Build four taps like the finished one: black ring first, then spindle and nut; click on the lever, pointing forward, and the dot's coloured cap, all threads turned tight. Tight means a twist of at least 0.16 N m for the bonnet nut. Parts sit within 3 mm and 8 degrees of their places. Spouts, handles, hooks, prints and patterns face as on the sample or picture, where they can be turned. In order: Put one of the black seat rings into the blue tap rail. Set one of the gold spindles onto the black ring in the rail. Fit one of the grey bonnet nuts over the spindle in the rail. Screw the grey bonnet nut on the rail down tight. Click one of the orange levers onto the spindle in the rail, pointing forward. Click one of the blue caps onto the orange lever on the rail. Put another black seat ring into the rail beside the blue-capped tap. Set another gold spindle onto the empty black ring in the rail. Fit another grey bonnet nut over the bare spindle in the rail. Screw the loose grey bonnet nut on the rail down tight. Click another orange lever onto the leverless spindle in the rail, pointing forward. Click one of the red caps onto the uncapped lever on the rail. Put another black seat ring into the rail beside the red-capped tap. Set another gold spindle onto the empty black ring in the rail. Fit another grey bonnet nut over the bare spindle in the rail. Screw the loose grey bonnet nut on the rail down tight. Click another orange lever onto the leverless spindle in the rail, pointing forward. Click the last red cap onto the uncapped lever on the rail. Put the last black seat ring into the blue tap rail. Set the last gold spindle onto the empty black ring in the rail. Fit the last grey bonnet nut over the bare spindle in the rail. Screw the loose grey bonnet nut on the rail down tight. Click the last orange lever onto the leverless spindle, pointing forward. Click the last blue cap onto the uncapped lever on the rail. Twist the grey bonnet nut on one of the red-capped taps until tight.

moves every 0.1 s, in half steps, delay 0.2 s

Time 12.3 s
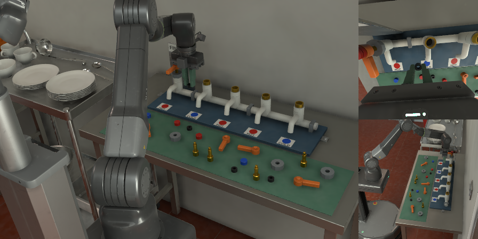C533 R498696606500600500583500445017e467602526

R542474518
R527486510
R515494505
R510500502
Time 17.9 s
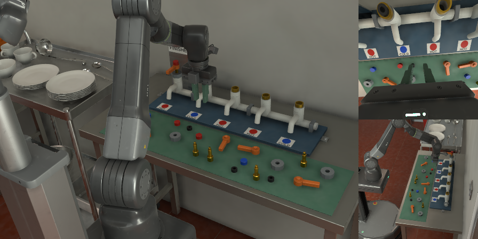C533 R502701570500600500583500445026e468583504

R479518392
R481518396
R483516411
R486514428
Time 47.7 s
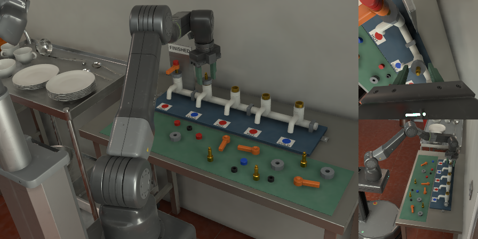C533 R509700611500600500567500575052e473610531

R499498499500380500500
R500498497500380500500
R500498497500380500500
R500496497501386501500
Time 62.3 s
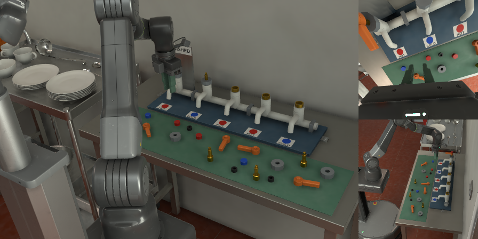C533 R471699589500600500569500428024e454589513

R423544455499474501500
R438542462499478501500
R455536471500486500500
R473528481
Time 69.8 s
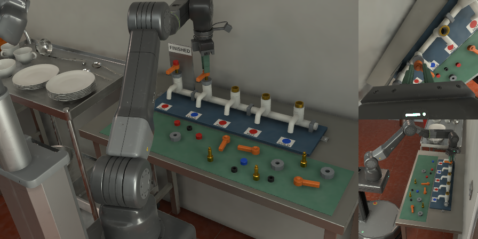C533 R509689611500600500518500402022e472607529

R420490477500474500512
R400506474500466500500
R399522473500462500500
R400536471500460500500
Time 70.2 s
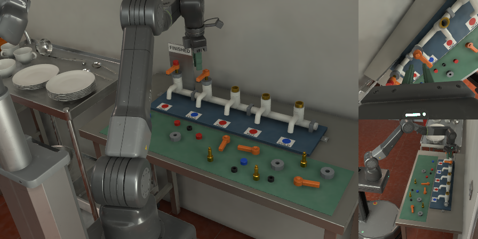C533 R497685608500600500531500405022e465599524

R404548473501460501500
R410558476501460501500
R414562477500460500500
R417566477499460501500
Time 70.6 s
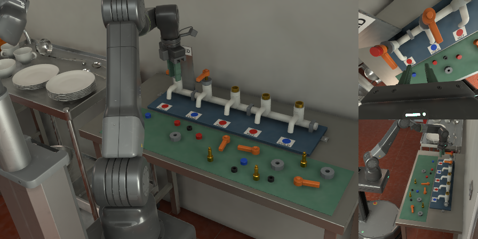C533 R476694602500600501557500418034e455595521

R421566479499462501500
R434558480500468500500
R448548483500474500500
R466534488501486501500
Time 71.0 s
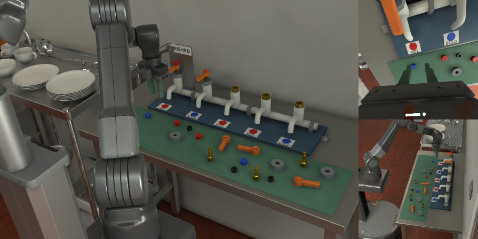C533 R458708598500600500578500437034e447597523

R480524494
R492514497
R497510497500500500500
R500504497
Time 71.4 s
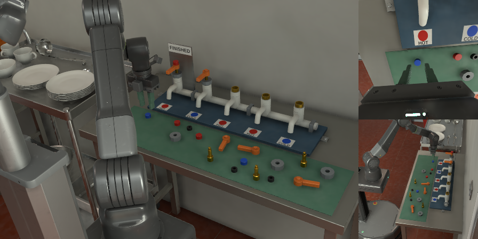C533 R452715596500600500583500445034e444599524

hold
hold
R500514497
R500530497
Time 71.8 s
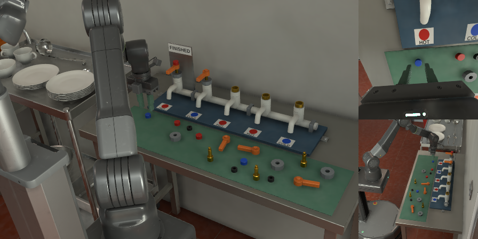C533 R451717596500600500583500445034e444599524

R500534497
R500526497
R500516497
R500510497
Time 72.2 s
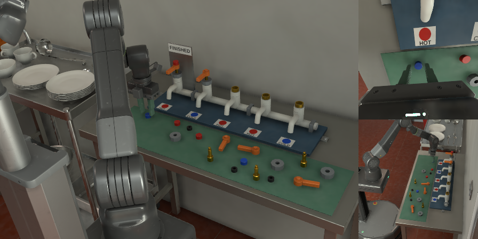C533 R451723596500600500583500445034e443603527

hold
hold
R501498499500500500475
hold
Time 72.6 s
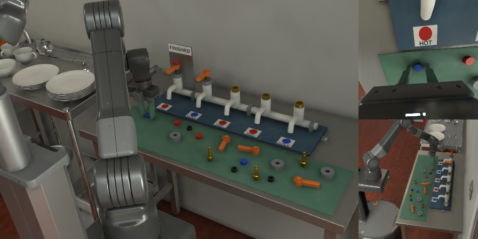C533 R451725596500600500583500445034e443603528

hold
hold
hold
hold
hold
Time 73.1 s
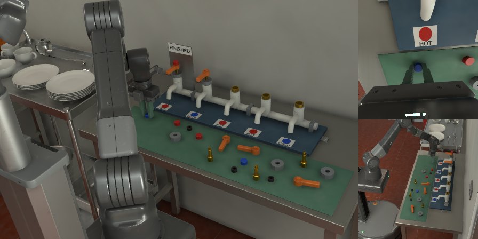C533 R451725596500600500583500445021e443604528

hold
R507480499
R516460502
R538438508
R559426512
R572420514
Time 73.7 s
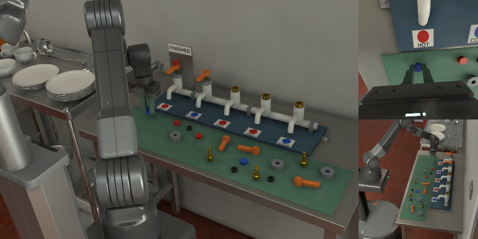C533 R455717597500600500583500445021e446601526

R576420516
R577420517
R580422517
R586430517
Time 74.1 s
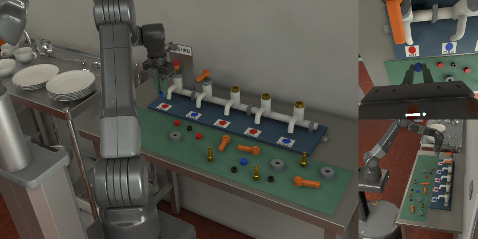C533 R471701601500600500583500445021e454597522

R592438520
R597452523
R599466522
R590478519
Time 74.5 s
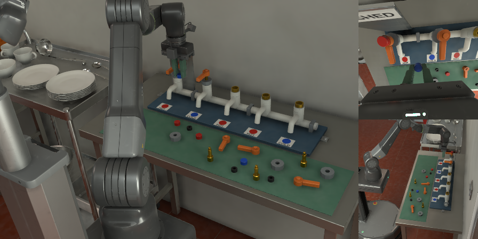C533 R490688606500600500583500445021e463598523

R575486514
R551492509
R532496505
R517502503
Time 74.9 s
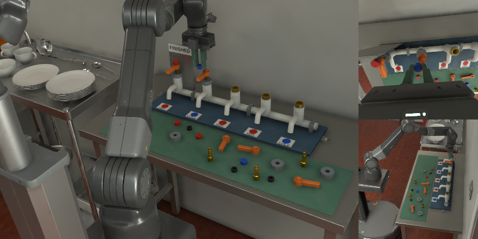C533 R506684610500600500583500445021e471604527

R508504500
R504502499
hold
hold
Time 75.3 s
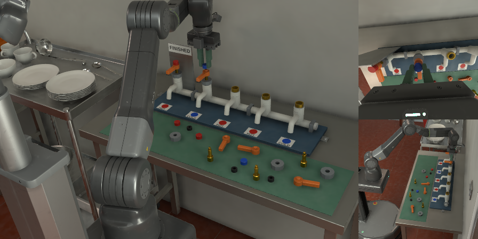C533 R509685611500600500583500445021e472606528

hold
R499506499
R499512499
R500516497
R500514497
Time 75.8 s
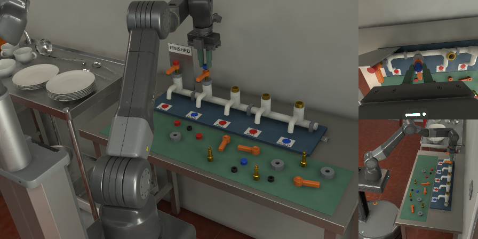C533 R509687611500600500583500445021e472606529

R500510497
hold
hold
R500514497
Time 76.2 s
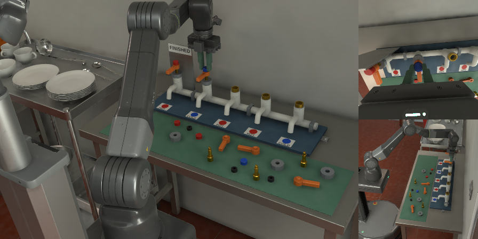C533 R509688611500600500583500445021e472607529

R500524497
R500530497
hold
R499514499
R499498499
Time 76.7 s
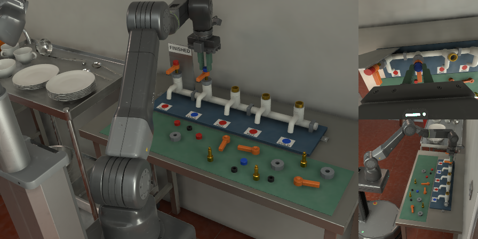C533 R509689611500600501583500445021e473607529

R499496499
R499494499
hold
hold
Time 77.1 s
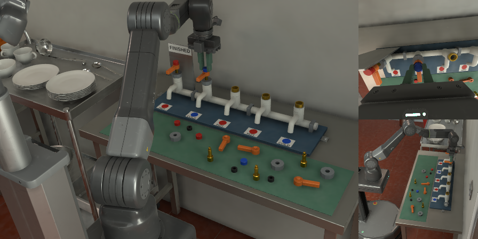C533 R509689611500600500583500445021e472607529

R500498497
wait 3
R500498497500500500512
R499496499
hold
hold
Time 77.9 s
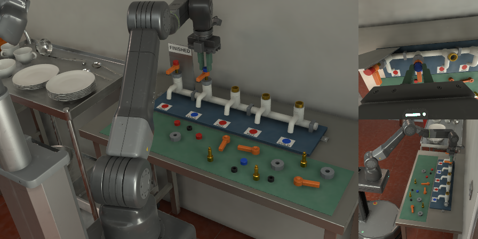C533 R509689611500600500583500445021e472607529

hold
hold
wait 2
R500478494
R495460486
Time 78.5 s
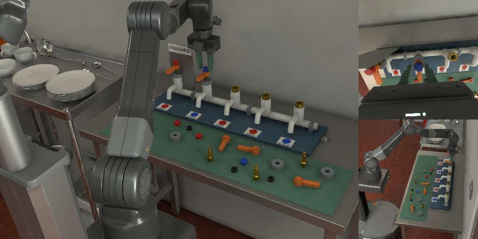C533 R509688611500600500583500445033e472607529

R481460457
R466480427
R459510409
R457538406
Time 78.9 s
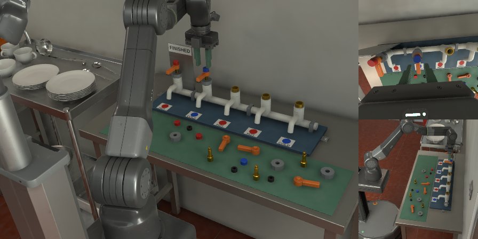C533 R505682603500600500583500445033e470597521

R458562413
R461572419
R465580423
R467582429
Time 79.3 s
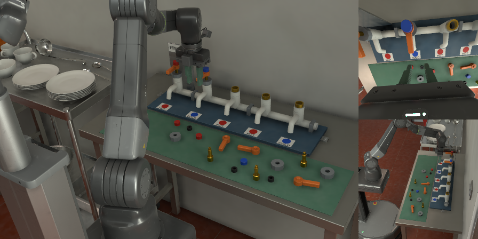C533 R496694585500600500583500445033e465588511

R474578442
R481568457
R489550474
R493534487
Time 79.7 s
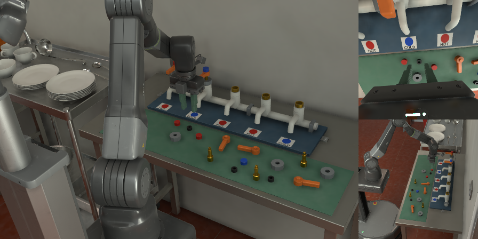C533 R491712572500600500583500445033e464588511

R497520494
R500512497
hold
hold
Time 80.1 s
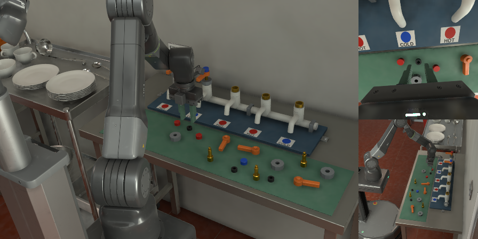C533 R490716571500600500583500445033e464590513

hold
R501514499
R501530499
R500534497
R499526499
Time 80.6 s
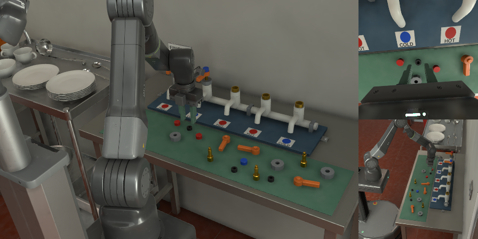C533 R490719571500600500583500445033e465591516

R499518499
R500510497
R500504497
hold
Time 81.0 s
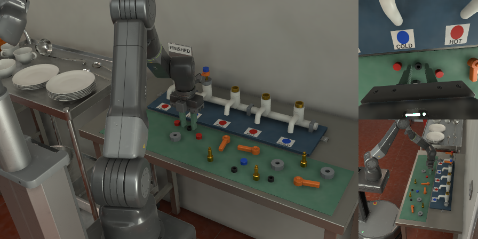C533 R490724571500600500583500445033e465594518

hold
R500498497500500500475
hold
hold
hold
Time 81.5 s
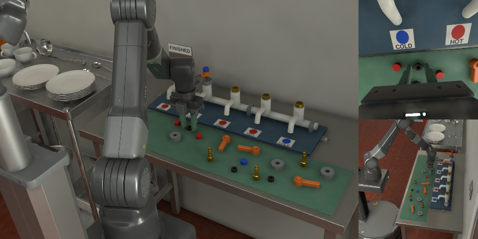C533 R490725571500600500583500445029e465594518

hold
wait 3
R504482501
R513462504
R534444515
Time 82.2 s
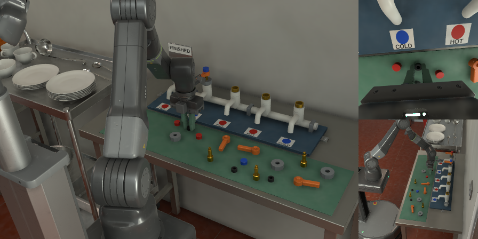C533 R490724571500600500583500445017e465593518

R557438528
R574438537
R581442541
R583444540
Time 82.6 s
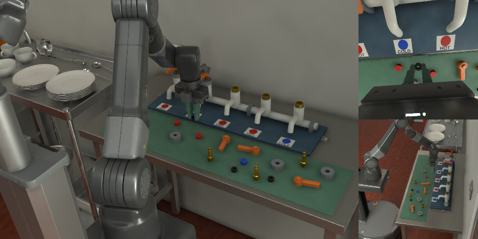C533 R501711577500600500583500445017e470592515

R584446541
R584444541
R580446540
R569454534
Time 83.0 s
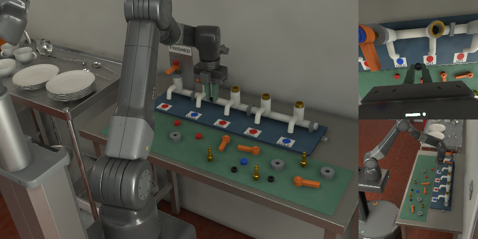C533 R517701585500600500583500445017e478596517

R556464527
R539476518
R525486512
R514496506
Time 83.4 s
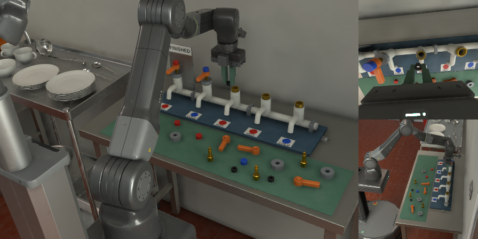C533 R531692593500600500583500445017e484601520

R507500504
hold
R499500499
hold
